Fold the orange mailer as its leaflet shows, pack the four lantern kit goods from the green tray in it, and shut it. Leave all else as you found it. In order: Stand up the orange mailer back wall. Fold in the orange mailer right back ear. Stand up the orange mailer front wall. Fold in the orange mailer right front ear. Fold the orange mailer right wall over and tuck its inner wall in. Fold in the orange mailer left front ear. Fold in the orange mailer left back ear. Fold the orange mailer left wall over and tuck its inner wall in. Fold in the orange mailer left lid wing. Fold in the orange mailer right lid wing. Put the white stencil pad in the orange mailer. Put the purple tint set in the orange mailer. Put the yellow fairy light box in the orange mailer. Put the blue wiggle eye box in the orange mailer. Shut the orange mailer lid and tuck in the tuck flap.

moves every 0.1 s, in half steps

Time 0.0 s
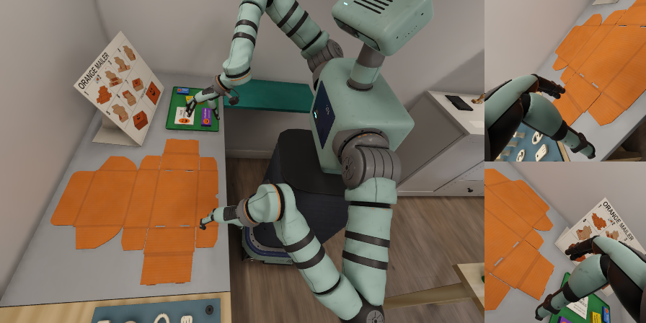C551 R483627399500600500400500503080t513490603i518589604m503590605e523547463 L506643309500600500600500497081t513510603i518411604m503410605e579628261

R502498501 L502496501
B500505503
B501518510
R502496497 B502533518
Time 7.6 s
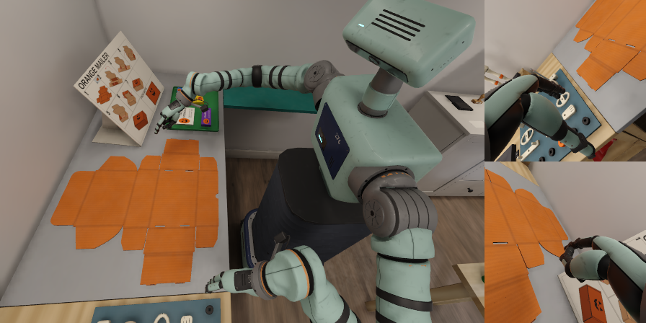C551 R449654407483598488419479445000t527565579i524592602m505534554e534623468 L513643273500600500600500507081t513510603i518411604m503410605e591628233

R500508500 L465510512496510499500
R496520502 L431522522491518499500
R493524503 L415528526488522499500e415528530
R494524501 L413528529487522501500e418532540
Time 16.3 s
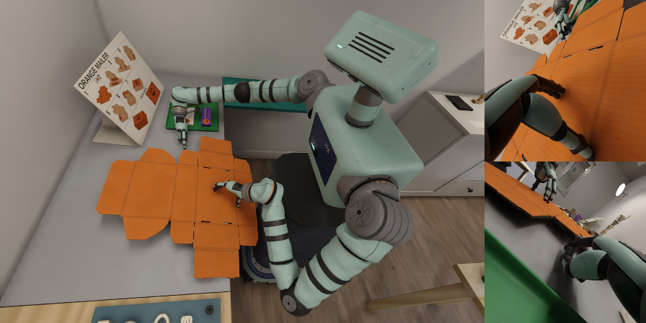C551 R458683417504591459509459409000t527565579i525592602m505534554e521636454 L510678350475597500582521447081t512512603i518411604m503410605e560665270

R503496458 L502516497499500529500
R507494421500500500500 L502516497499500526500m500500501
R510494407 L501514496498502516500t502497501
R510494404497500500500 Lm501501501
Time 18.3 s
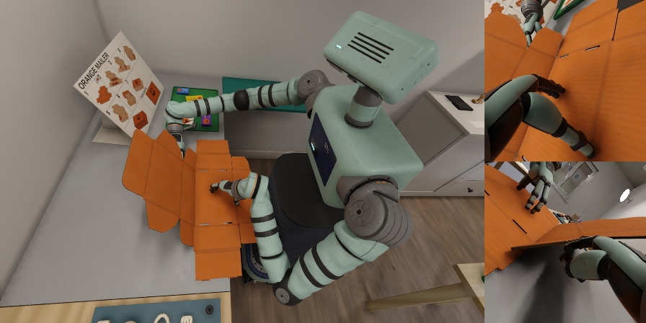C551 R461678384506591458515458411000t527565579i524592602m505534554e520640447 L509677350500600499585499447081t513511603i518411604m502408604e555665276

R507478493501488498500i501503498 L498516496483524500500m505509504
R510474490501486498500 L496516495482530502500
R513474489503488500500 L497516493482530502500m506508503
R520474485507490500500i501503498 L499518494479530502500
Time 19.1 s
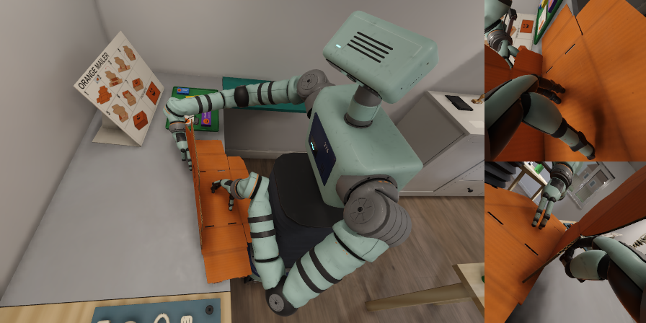C551 R469670380509594466527465410000t527565579i524592601m505534554e519637450 L506677348477596481558498419081t513511603i518411604m503419607e548658270

R526490481517498504500i502503499 L494516491488526516500m508495500
R526494481515500503500i502503499 L496516492490524517500m507492500
R524496480515500503500t500503498 L495516494490524517500m506487500
R523496477515500503500i501501500 L495516494490524520500m506484499
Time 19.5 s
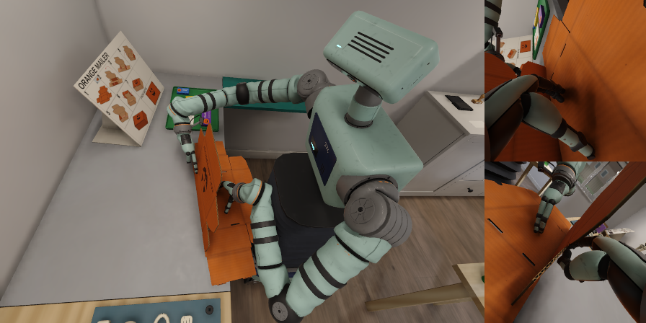C551 R474668378506597476528476407000t527561583i525595601m505534554e519635452 L504678347458589483542502410081t512511603i517411604m507422606e550656264

R523496477515500503500t500507495 L495516494490522520500m506482499
R519498484510500503500t500507494i501500500 L494516491490522520500t501499501m505484498
Rt500508492i501499500 L494514491492522521500t501496502m503490498
Rt500507493i501498501 L491514491491524523500i502501500m499500499
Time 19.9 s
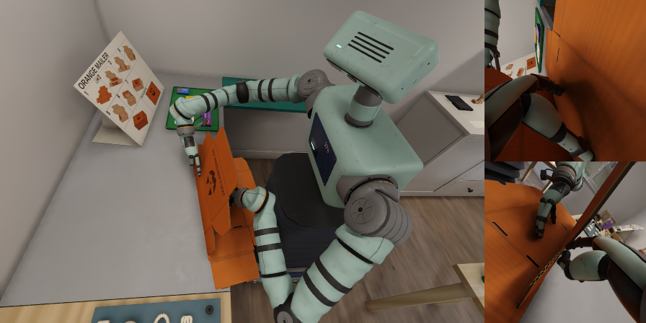C551 R476668376505598483529482406000t527561584i524595601m505534554e519634452 L503678346440579488527505404081t510515601i516409603m508406606e552653259

R506502492504502501500t500508492 L491514491492522521500t503493503m497503500
R523504482513506502500 L495514494494514513500t505493503i503503501m498504500
R539506473521510505500t500509491i501497501 Lt505492503i503503501m498503500
R543512474523510506500t500509490 Lt506491503i504503501
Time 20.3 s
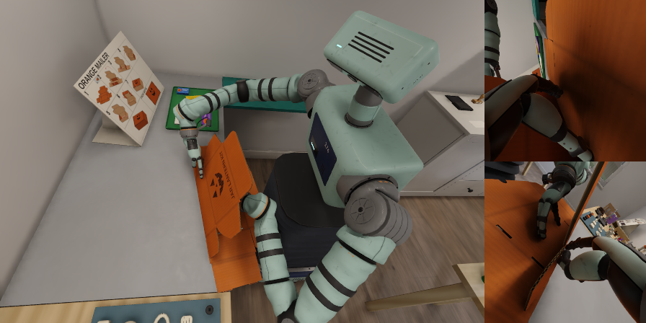C551 R480668373503599490525489404000t528564581i523594602m505534554e519633453 L502678346431572493515505401081t510514601i513411603m504409606e553651255

R533514484519508504500i503497501 L495512497t507490504i505505502m500501500
R502504504502504501500t500499501 Li505506502
R473496520482498497500t500497504i504499500 Lt509490504i505509503m500501500
R457496529473498493500i503499500 Lt510490504i506511504
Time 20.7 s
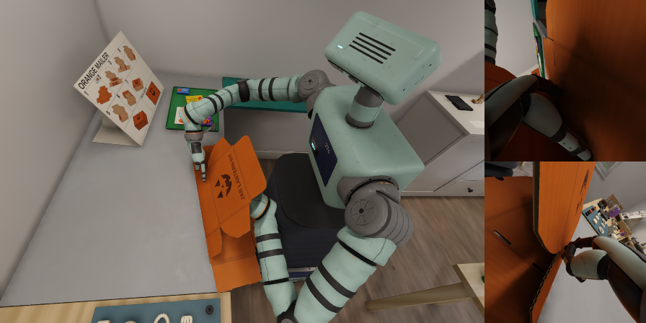C551 R481669373502600490522490403000t528568577i524592602m505534554e519633454 L502679345431572492515504401081t509513602i514410603m504410605e552651255

R454500531473502493500t500498502 Li506512504
R457504533476506495500 Lt510489504i506514504
R460510535480508498500 Lt510488504i506514504
R463516538484510498500t500499501i499500500 Lt511488504i506515504
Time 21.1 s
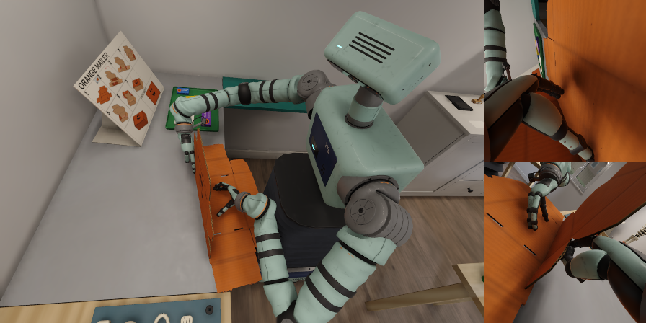C551 R471669379505596471517471406000t527566579i526592602m505534554e522637454 L502678346431572492515504401081t511513602i515411604m504410605e552651255

R469522540488512499500 Lt511488504i507515504
R475524539491512499500i498501500 Lt511487504i507515503
R479524537493510500500
R487516522497506500500 Lt511486504i507515503
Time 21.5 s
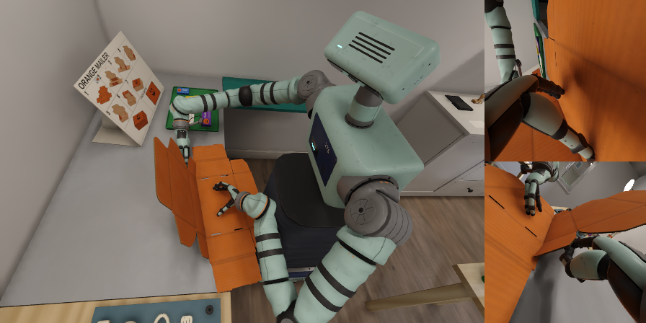C551 R465675388504593463509463408000t527566580i524592602m505534554e524640455 L502678346431572493515504401081t512512602i516412604m504410605e552651255

Lt511486503i507515503
R501498498500500500500 Li508514503
R501498498 Lt511486503
Lt511485503
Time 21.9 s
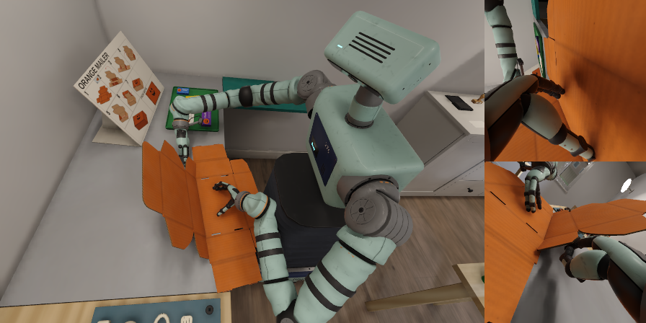C551 R465676389503593463508462408000t527565580i524592602m505534554e525640454 L502678346430571492516504401081t512512602i517412604m504410605e552651256

Ri501500500
Lt512485504
Li508515503
hold
Ri500499500
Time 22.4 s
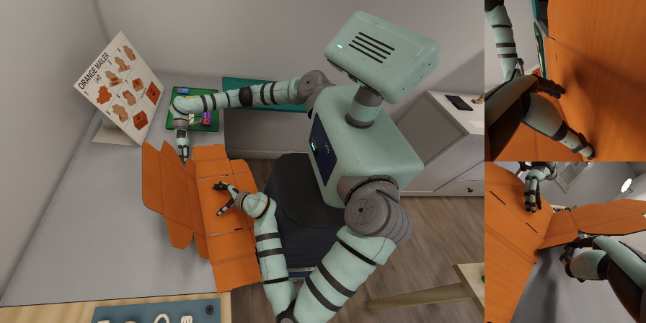C551 R465676389503593463508463408000t527565580i524592602m505534554e525640454 L502678346430571492516504401081t512511603i517412604m504410605e552651256

R495500514502496501500 L494508491499500494500
R480504545507488500500 L490490480498500486500t512486503e474464481
R475510563512486501500 L483484468497500476500
R484514557510490503500i500501500 L479490458499498470500t506493501i503511502
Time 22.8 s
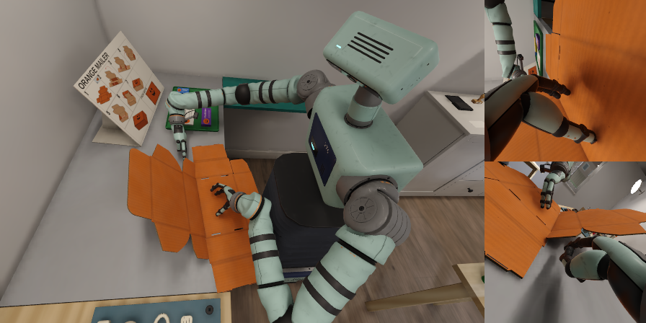C551 R461678399505595468516467407000t527565580i524592602m505534554e521637453 L499676341440580492516502401070t522499606i524422607m504410605e548644252

R500516544510494503500 L478496452499498467500t502499500i500505501
R514520532510500503500 L479498451499498467500t500504500i498505501
R519522521509504501500 L475500455500498473500t492510498i498504500
R524514515 L468502465500498483500t491511498i498502500
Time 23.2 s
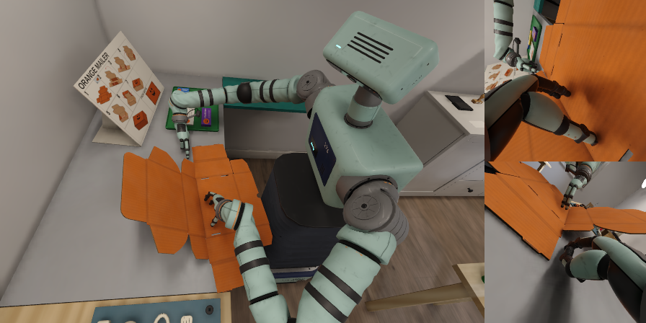C551 R463683406504596474516474405000t527565580i524593602m505534554e524637456 L495676332459591492518499402075t519504605i522423607m504410605e543631246

R523506512503502500500 L467504477499500492500t492508498i498501500
R518502513502506501500 L473504490498506496500i498500500
R517500514500508500500 L474504501498510499500t498502499i498500500
R516500516500508500500 L475502507497512500500i498500500
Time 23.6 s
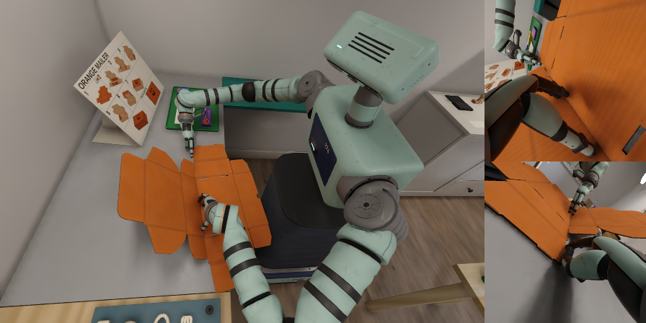C551 R467683409503597474511474404000t527565580i524594601m505534554e529638462 L489676331461592494512499401081t514510603i520422607m504410605e540627246

R513500516500510500500i500498501 L476502510497512500500i499499500
R513500519500510500500i501497501 L475502511497512500500t499500500i499498500
R514500518500510500500 L477500511499512502500i499498499
R516500516500510500500i500496501 L481500509500512500500
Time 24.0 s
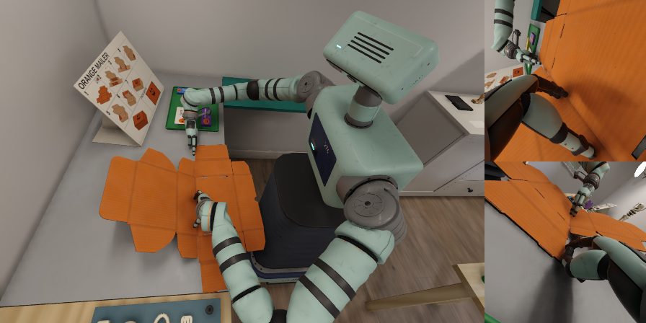C551 R470683412500597474504474403000t527565580i524594601m505534554e534639467 L484677334460592497502498400081t513512603i518420606m504410605e536625249

R514498515500510500500 L494498508500506493500
R512500514501508498500i500495501 L515494506501498481500t499498501i500500501
R504498508498506499500 L529492504504492473500i500497500
R491494499490506500500 L535492503505488469500t500499500i500493498
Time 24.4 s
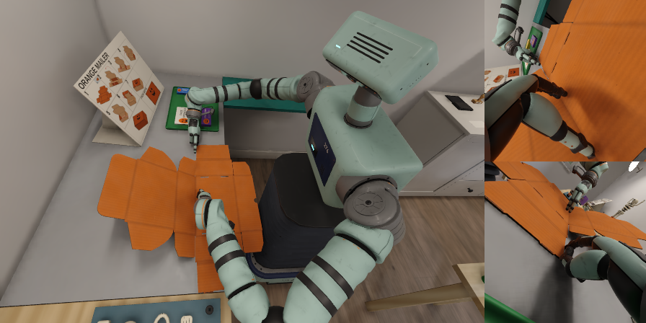C551 R471683415499596472498472404000t527565580i524591601m505534554e538639470 L488676335475597498505499400081t513510603i517418606m504410605e534623250

R484492488487504501500 L535494503506488467500i500493498
R484492481490502500500i500499501 L533498502504490466500t500501500
R489494475492502501500i500501500 L529506501504494471500
R493496473492504501500i500502500 L519520501504498481500
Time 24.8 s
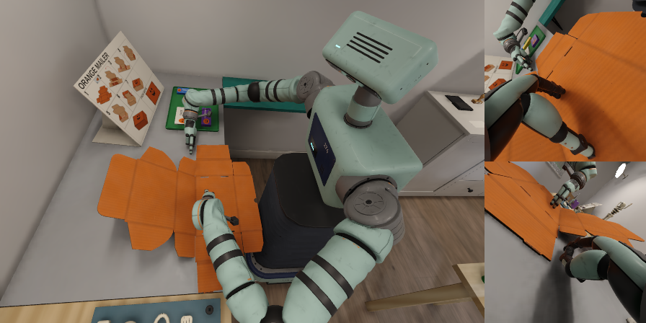C551 R467682410498593465496465407000t527565580i524590602m505534554e536641467 L495677336497600501511501401081t513511603i518412605m504410605e533621250

R493496478494504501500i500502500 L510522500503500490500
R498496489 L508516499i500499500
Ri500501500 L506516499497500498500
hold
Lt503499501
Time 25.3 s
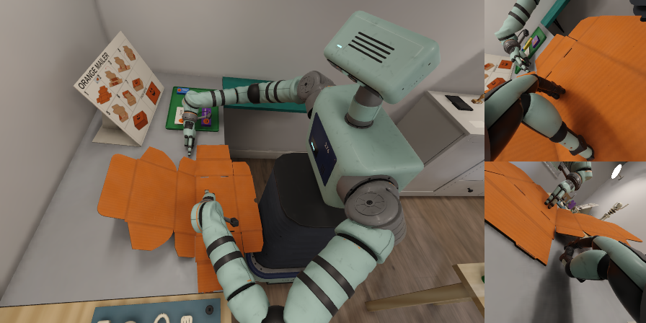C551 R467682408498593463494463407000t527565580i524592602m505534554e536642465 L495678336499600503512503401081t511511603i518412605m502410604e533623250

Lm503500502
R498498499 L506512499
R493498495498494499500 L507498500495500507500t503498501m503500502
R487498491497490500500 L512484501494500515500t504499501m504500502
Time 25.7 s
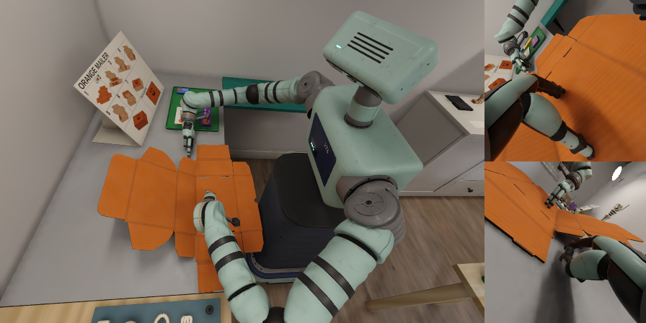C551 R465682407499593462497462408000t527565580i524593602m505534554e534642464 L496678336496600502512502401081t513510603i518412605m504410606e534622250

R482498487497488500500 L516482502493498524500
R485496487499488502500 L518490503494498533500t500501500m500501500
R485496487499488502500 L518496503494498535500t498501500m498500499
R482498487500490500500 L518498503496498537500
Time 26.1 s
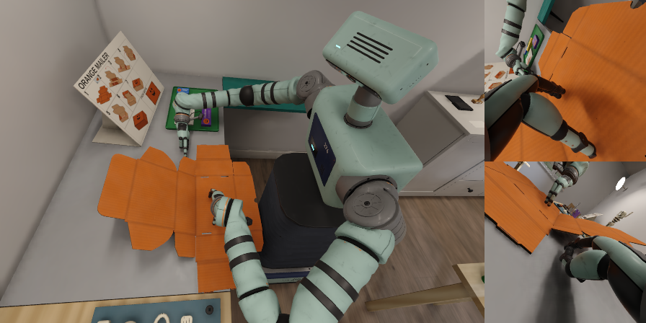C551 R461682405502592460506460408000t527565580i524593602m505534554e527641457 L498676336472596497514501401081t514511603i518412605m504411606e537624247

R483500486498490499500 L518500503496498537500
R488500486497490500500 L517500504496496537500
R493498483499492502500 L515500503497496535500
R498496482500494500500 L515498503497498535500
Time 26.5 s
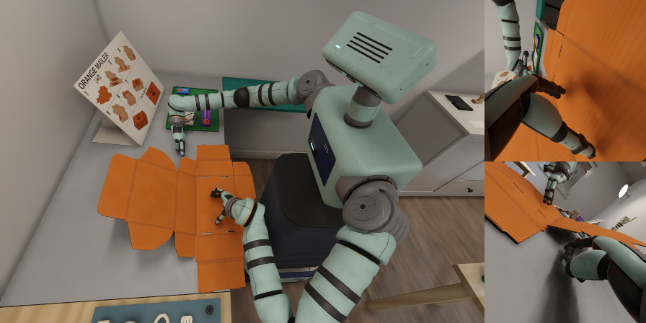C551 R458683401505591459512459410000t527565580i524593602m505534554e521639450 L501676337447585494515503401081t513511603i518412605m504410606e544633246

R501494481500496500500 L517500504494498535500
R505496479500496500500 L515504503496496534500
R506496477497496500500 L512516501497498522500
R506492477 L507530500499500509500
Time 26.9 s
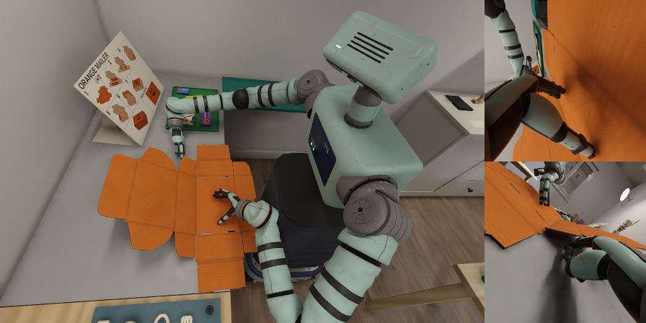C551 R459682397507591459515458410000t527565580i524593602m505534554e520639447 L503677337432573491516503401081t513511603i518412605m504410606e553643248

R513478482 L503522500
R523464485 L498514499
R520466475500498500500i500501499e504496518 Lt506499501i504499500
R511476461498496499500 Lt507499501i506499500
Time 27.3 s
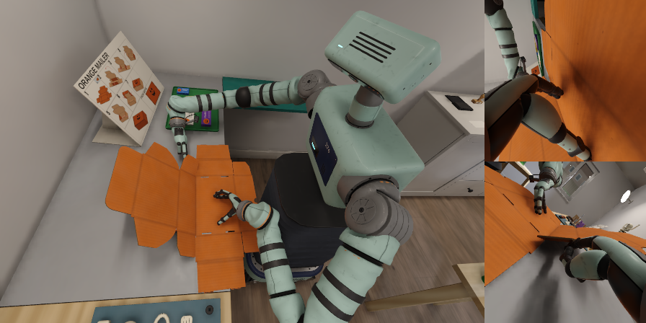C551 R463676391507591459516458411000t527565580i524592602m505534554e522639451 L503679338431572492516504401081t508511602i513412604m503410606e555645248

R502488452498496499500i500501499 Lt508499501
R498496447500494500500 L497510498t509498501i507499500
R499496446500492500500 Lt510498501
R506492447500490500500 Lt511498502i508498500
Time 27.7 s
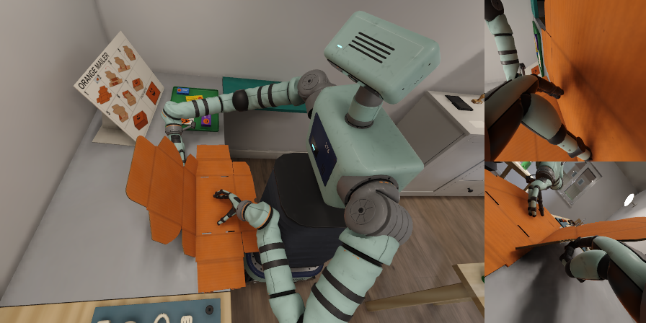C551 R463675380510591459520458412000t527565580i524592602m505534554e518639445 L503679338431572491516504401081t508512602i514412604m503410606e554645248

R522482452504490501500 Li507498500
R536470457508490503500i500501500 Lt512497502i509498500
R546472466515492506500 Li508498500
R551476473523494506500 Lt513497502
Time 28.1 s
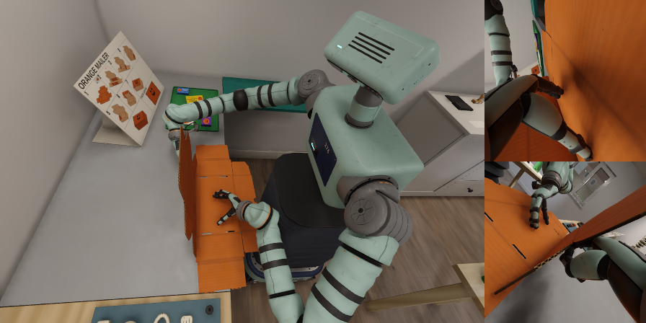C551 R471670371509594468527467410000t527565580i524592602m505534554e518639445 L503679338431571491517504401081t509511603i515411604m503410605e554645248

R554480479527498507500 Lt514497501i508498500
R552486483529502508500 Li509498500
R517494497509508501500 Lt515497501
R475504514483514496500i503503499 Li510499500
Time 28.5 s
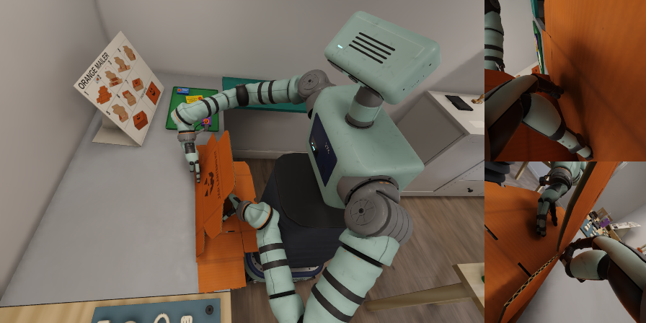C551 R477669369505598479524478405000t527565580i522592602m505534554e518636449 L503678337430571491517504401081t510511603i515411604m503410606e554645248

R458512531476516495500i503502499 Lt515497501i510499500
R454518544481516496500i503501499 Lt516497501i510499500
R459526547484516498500i501500500 Li511500500
R469532547487514498500i500499500 Lt516496501
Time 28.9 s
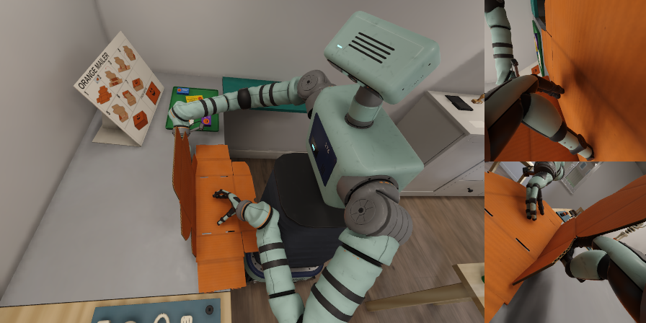C551 R468674378504593465511464407000t527566580i525593601m505534554e522641451 L503678338430571491517504401081t511511603i516411604m503410606e554645248

R482522532493508500500 Lt516496501i511500500
R494506513 Lt516496501
Lt516496501i511500500
R500498500 Lt517496501
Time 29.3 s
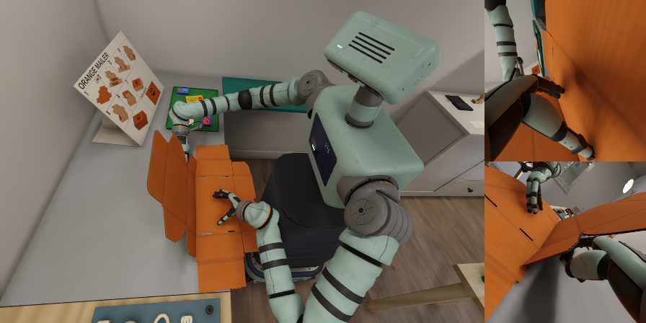C551 R466676381504593463509463408000t527565580i524592602m505534554e524642451 L503678338430571491517504401081t512511603i517411604m503410606e554645248

R500500503500502500500i499500501
R503512537500508500500i499499501 Li511500500
R510524576500514500500i500500501 Lt517495501
R524518576500512500500
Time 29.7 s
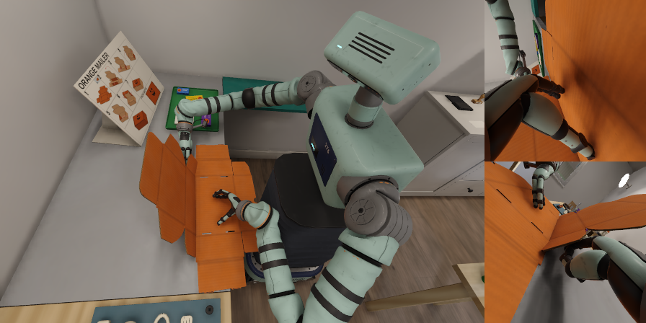C551 R468679391501593463503463407000t527565580i524592603m505534554e529643456 L503678337430571491517504401081t512511603i517411604m503410606e554645248

R539504555503508500500e547498555
R554492524504506501500i500500499e544492551
R564484496506504499500i500497500
R560480474506502499500i500498500
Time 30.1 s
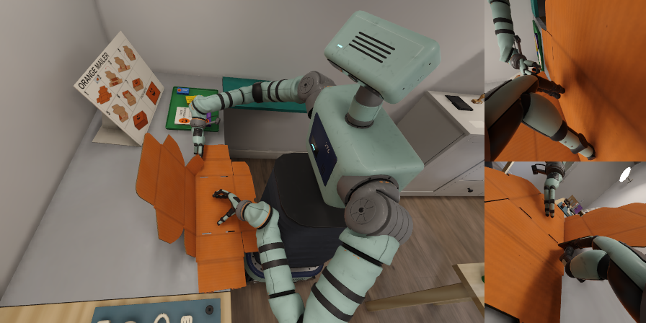C551 R480678395499594466498466406000t527565580i523590603m505534554e539642468 L503678338430571491517504401081t512511603i518411604m503410606e554644248

R553480457506502499500i501502499
R541484443507506497500 Lt517494501
R526490433506512499500i502504498
R507496429506516499500
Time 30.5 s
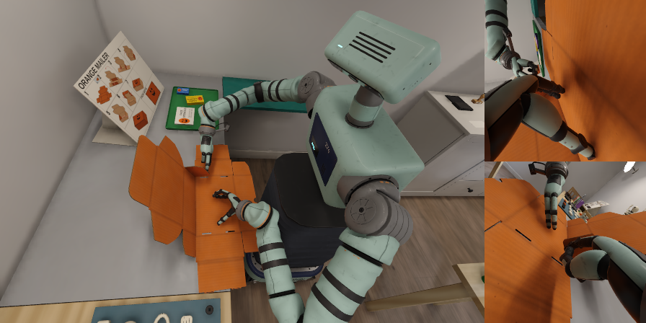C551 R487675382497596472491471405000t527565580i524592602m505534554e540642469 L503678337430571491517504401081t512511603i518411604m503410606e554645248

R494500437506516499500i501503499 Li511501500
R498494496502504501500i500501499
R515486562494490501500i500501500
R543490575484488501500
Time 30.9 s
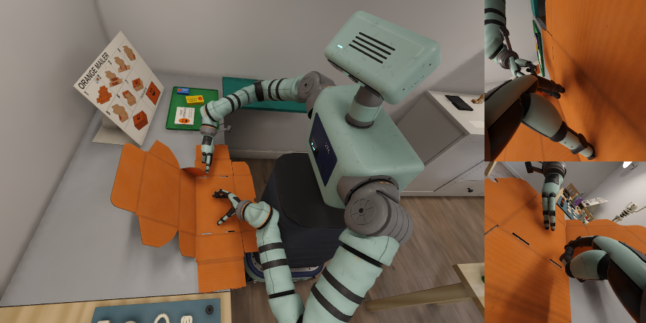C551 R489674385497595470491470405000t527565580i525593601m505534554e540641469 L503678337430571491517504401081t513511603i518410604m503410606e554645248

R567500558476496503500 L502514501
R585510539472504505500i499499501 L498498499500500490500t518493501
R596514527468508504500 L498480496503500482500
R599516519466508503500 L496480495503502475500t514494501
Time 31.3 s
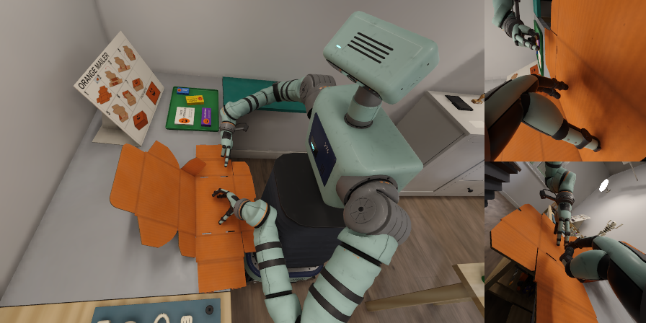C551 R508676392493586450489449414000t527565580i524593602m505534554e564645478 L502676337437577492517503401081t524507604i528411604m503410606e551642247

R598518514466508503500i500499500 L495490494505502469500t507496501i499501501
R592522499465508504500 L491496491504500466500t504499500i493500500
R585528484464508506500 L491498491506500465500t503501499i492500500
R579532472465506507500 L491500491506500465500t497504499i494499500
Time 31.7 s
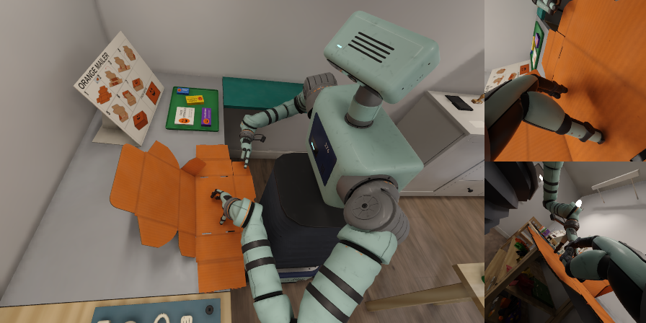C551 R527681390486569430487428432000t527565580i524592602m505534554e594653472 L501676336459591495517502401081t530505604i521414605m503410606e544631245

R573532466467504506500 L491500491504500466500t493505499i496497499
R561540462467504506500 L490500490504500466500t487505500
R547548458468506507500 L490500493506500465500t487503500
R523558450471506506500 L490500493506500465500
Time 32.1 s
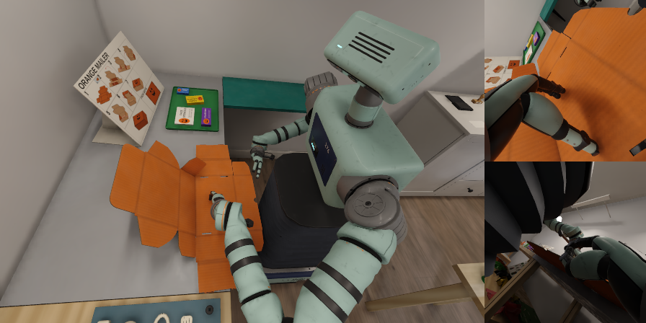C551 R539690381479548415488413453000t527565580i524592602m505534554e610661455 L499676334484599498517501402081t516510603i518411604m503410606e538623246

R501562447474504506500 L490502493506500467500t495500500
R476542458485502504500 L492510494505500476500
R459514475 L497520498503500485500t499500500
R468500490 L501516498500500493500
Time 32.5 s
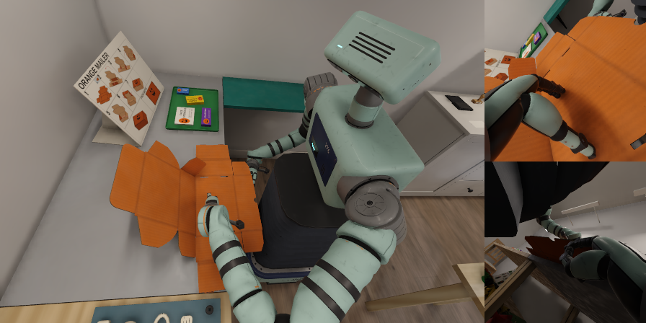C551 R533698372476539411491408462000t527565580i524592602m505534554e604669442 L498678333499600503518503402081t513511603i518411604m504410605e536621247

L503516500
Lm500501501
hold
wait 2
R499500502 Lm499501502
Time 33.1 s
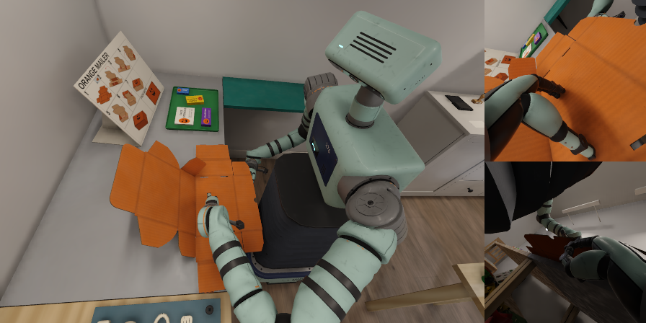C551 R532698372476540411490408462000t527565580i524592602m505534554e602669442 L498678333499600503518503402081t513512603i518411604m504410604e536621247

Lt500498501
hold
hold
R497470500506500499500
R496442499512498496500 Lt500498501
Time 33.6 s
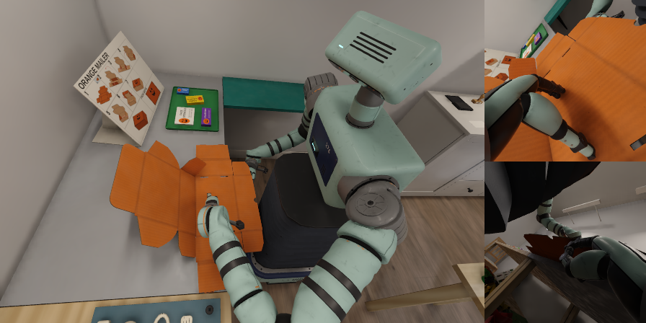C551 R532695372477541412490409460000t527565580i524592602m505534554e603669444 L498678333499600503518503402081t513511603i518411604m504410605e536621247

R494436498522498493500
R491438496527498493500 Lm499501502
R488442496530496492500i500502499 Lt500497501
R484448498533496492500i500501500
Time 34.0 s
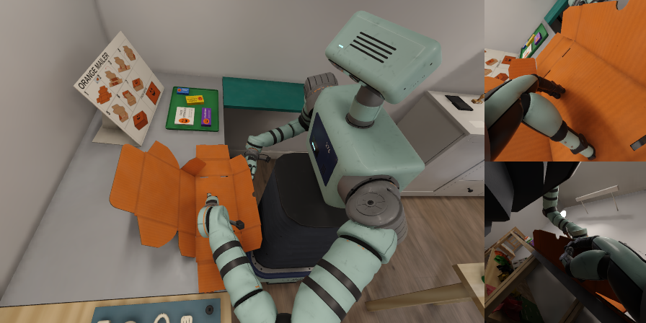C551 R530683372482559422486420442000t527565580i524592602m505534554e600664455 L498678333499600503518503402081t513511603i518411604m503410605e536621247

R480454498535498493500
R478458497535498493500
R475462497533498492500
R472464495533498492500m499501500 Lt500497501m500501502
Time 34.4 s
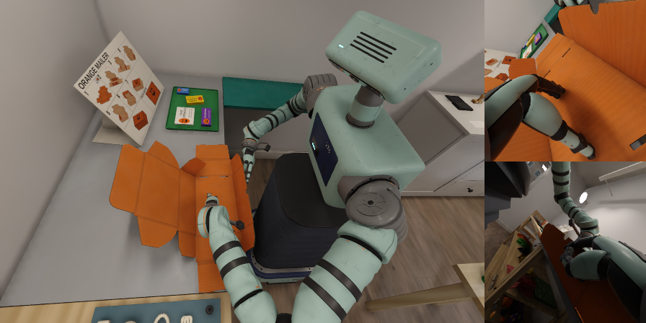C551 R525675372487578440483438423000t527565580i524593602m505533554e582657469 L498678333499600503518503402081t513511603i518411604m503410605e536621247

R470468494535496493500
R466472493535496493500
R460474491535496493500
R455478490535494493500 L503516500
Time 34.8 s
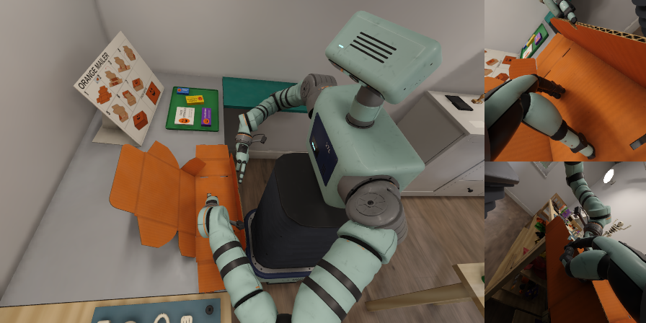C551 R518669371492592462483461410000t527565580i524593602m504534553e560653470 L498678333499600503518504402081t513511603i518411604m503410606e536621247

R445488491532494493500m501500501
R441498490529492494500 Lm500501501
R447512492523492495500 Lt500497501
R459520495517496497500
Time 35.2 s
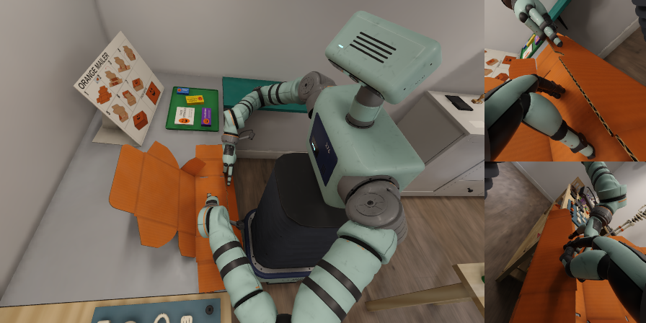C551 R507669369498598482487481403000t527565580i526592602m505534554e539646464 L498678333499600503518504402081t513511603i518411604m503410605e536621247

R494504501503500500500 Lm500502501
R531486508492504501500i497500500
R547486516484506501500
R549494525482508502500i497500500e576520535
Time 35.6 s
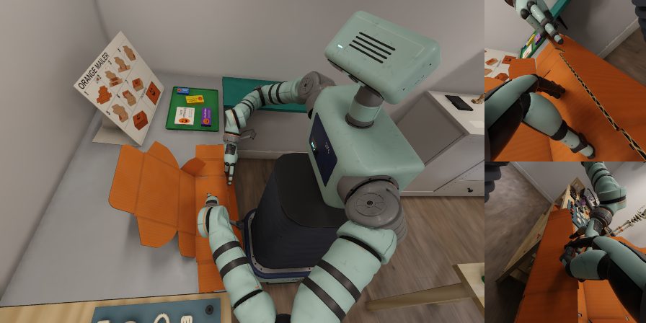C551 R511668371497597478486477404000t527565580i525594602m505534554e543646467 L498678333499600503518503402081t513511603i518411604m503410605e536621247

R544502531483510503500i497499500
R541508536484510501500i500499500
R537516541488508499500m500500499
R533522543491508499500
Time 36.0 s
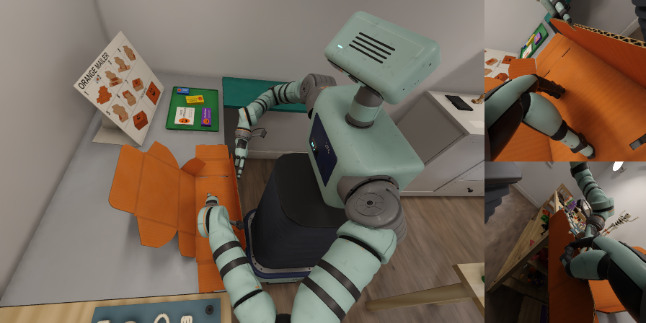C551 R520670378493594467480466408000t527565580i523592602m505534554e562648476 L498678333499600503518503402081t513511603i518411604m503410605e536621247

R529526545494508498500i501500500
R523526543497508500500
R513516526 Lm500503501
Lt501497501
